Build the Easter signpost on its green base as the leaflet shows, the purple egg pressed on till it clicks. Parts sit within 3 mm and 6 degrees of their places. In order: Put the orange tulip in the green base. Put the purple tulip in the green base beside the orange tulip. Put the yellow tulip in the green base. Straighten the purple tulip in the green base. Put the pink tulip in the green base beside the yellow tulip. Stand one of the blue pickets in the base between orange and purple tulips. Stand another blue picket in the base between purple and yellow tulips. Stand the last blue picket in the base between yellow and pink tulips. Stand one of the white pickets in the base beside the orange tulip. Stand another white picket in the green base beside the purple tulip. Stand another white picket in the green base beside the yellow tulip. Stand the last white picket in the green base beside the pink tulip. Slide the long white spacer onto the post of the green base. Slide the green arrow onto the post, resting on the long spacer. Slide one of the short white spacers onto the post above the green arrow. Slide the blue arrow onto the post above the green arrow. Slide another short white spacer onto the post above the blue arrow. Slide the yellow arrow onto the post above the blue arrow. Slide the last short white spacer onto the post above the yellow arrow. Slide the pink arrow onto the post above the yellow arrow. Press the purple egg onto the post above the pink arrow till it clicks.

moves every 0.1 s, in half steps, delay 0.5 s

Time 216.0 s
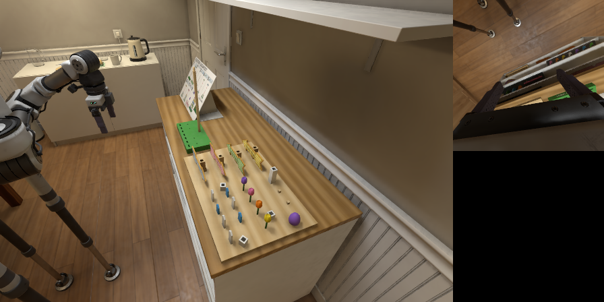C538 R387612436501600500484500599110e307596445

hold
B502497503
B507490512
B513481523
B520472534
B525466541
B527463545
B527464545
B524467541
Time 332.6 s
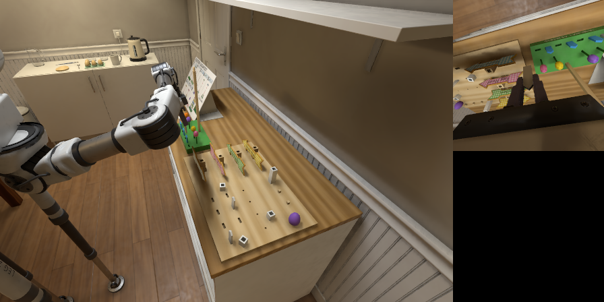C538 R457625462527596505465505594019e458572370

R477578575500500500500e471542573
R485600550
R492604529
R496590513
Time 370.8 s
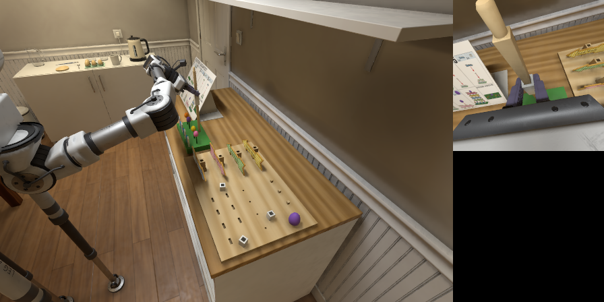C538 R468611501573563527536498407021e452580399

R500580500
R502558501
R500540500e499514502
R500526500502500501500
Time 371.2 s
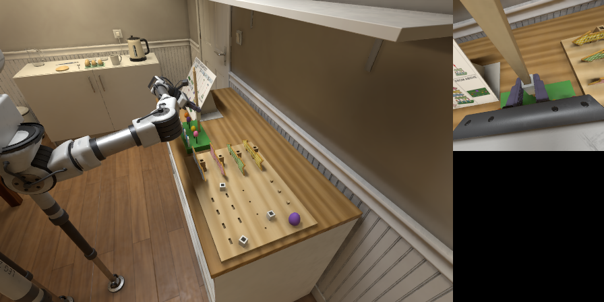C538 R469632501573563527536498407021e454590399

hold
hold
hold
R500506500499500502512
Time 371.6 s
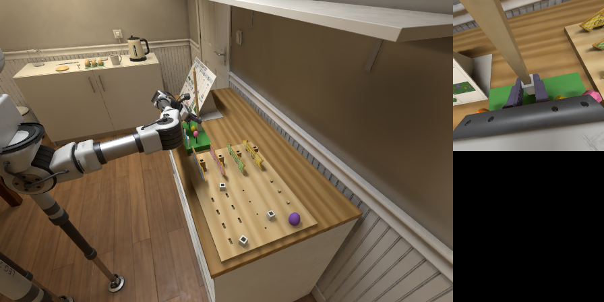C538 R469648501573563527536498407021e454599400

hold
hold
hold
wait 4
R494488498
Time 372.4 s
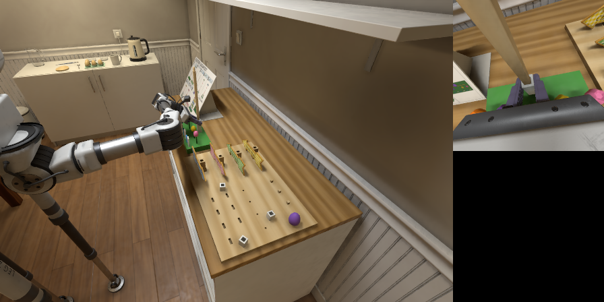C538 R469649501573563527536499407021e454600400

R482472492
R467452485
R457438477
R459434459
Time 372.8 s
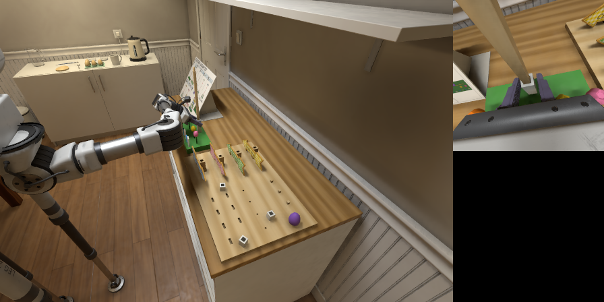C538 R469650501572563527536499407033e454600400

R468440432
R494460411e525468432
R528486404
R560508404
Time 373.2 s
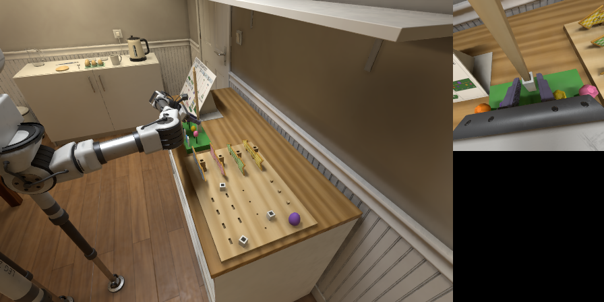C538 R465645499572563527536499407033e454598399

R577516410
R585514417498500499503
R588514422
R591514425e506502401
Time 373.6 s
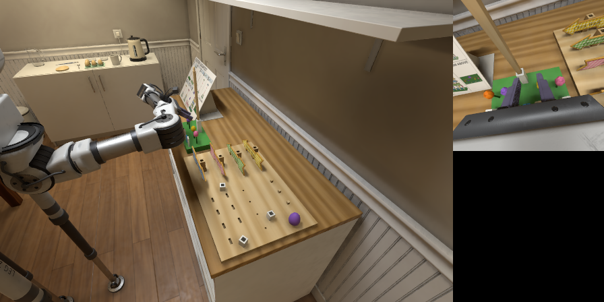C538 R459634488572563528536499407033e457591391

R592514428e500502405
R593514430e495500408
R595518431
R594520435
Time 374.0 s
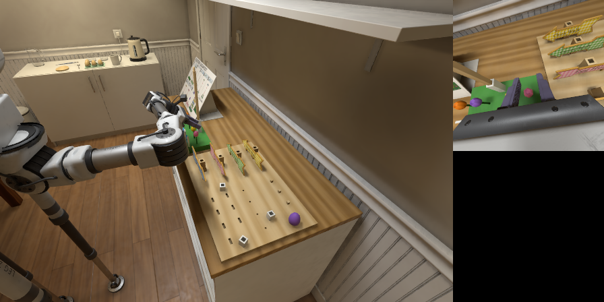C538 R472636470572563527536499407033e463592370

R592524440
R579528455
R562528472
R538522488
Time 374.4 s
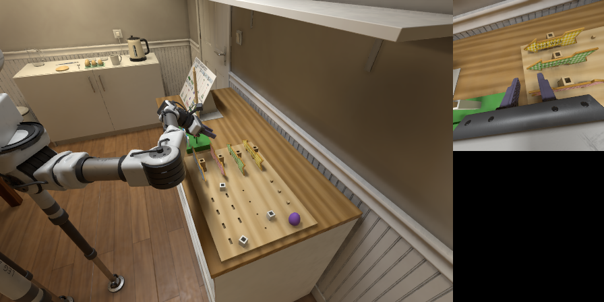C538 R490639455572564527536498407036e463592350

R516512495
hold
R499500502
R499500502
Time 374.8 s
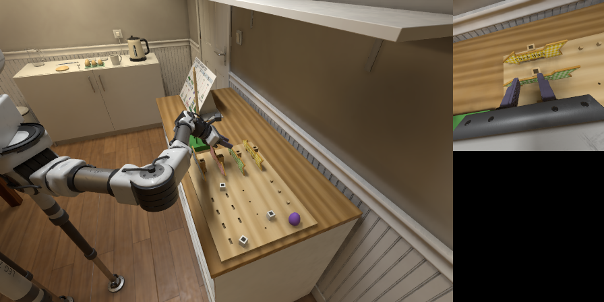C538 R508643442572564526536498407036e461595337

hold
hold
R509510505502502501500
R518522508
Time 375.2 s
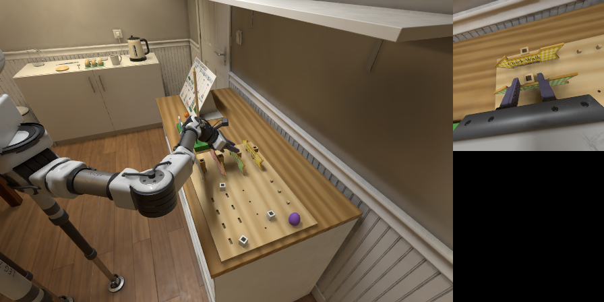C538 R513646441572564526536498407036e461597336

R524532510
R525532508
R523530508
R518526508
hold
R504506501
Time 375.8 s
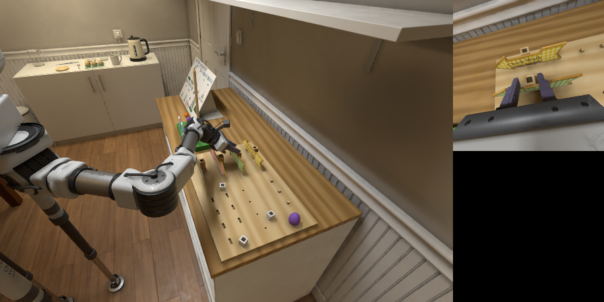C538 R516649442572564526535499406036e461599337

hold
R500500500500500500464
R500500500
hold
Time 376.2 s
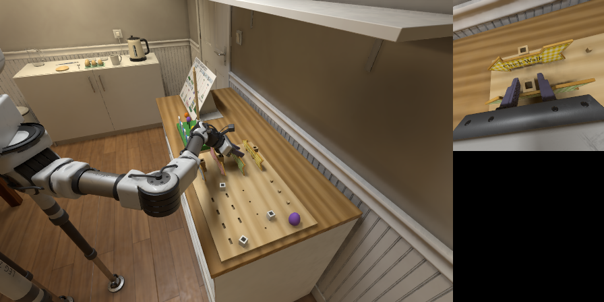C538 R520655443572564526535498406036e462602340

hold
hold
hold
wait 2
R500476500
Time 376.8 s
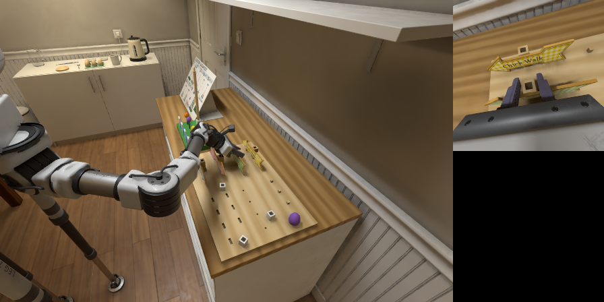C538 R520655443572564526535498407027e462603340

R500450500
R497424501e499448497
R492414504e497442501
R482402511
R471398518
R462392525
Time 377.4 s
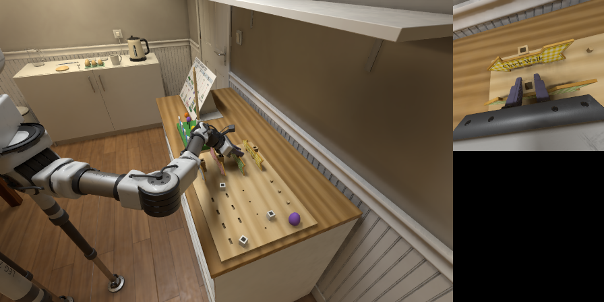C538 R520654443572564526535498406023e462602340

R454396529
R449402533
R444406536
R439408536e490442537
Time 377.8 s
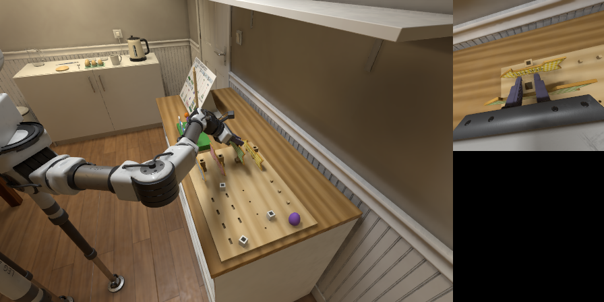C538 R518638444572564526535499406023e461592340

R436410540
R435414541499498497500e492462548
R435418541e497482554
R433418543500500500500e493478557
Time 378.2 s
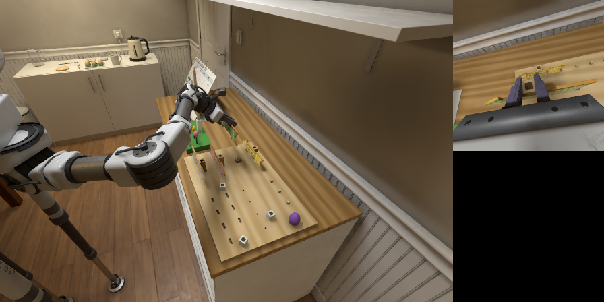C538 R510616450572564526535499406023e460581344

R432416545e487468563
R431418547e488478572
R435422550e485480575
R438426553
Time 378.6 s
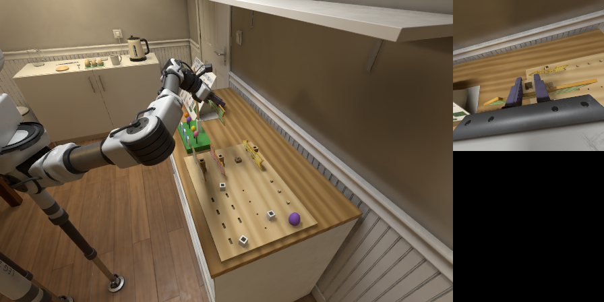C538 R497598458573563527535499407023e458571352

R442432554
R454450550
R471468541501500498500
R489486526
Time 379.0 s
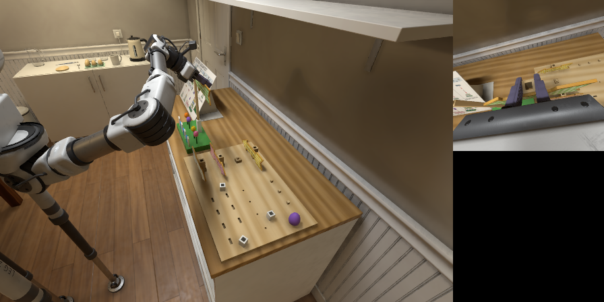C538 R483582467573563527535499406023e457566365

R497496509
hold
hold
hold
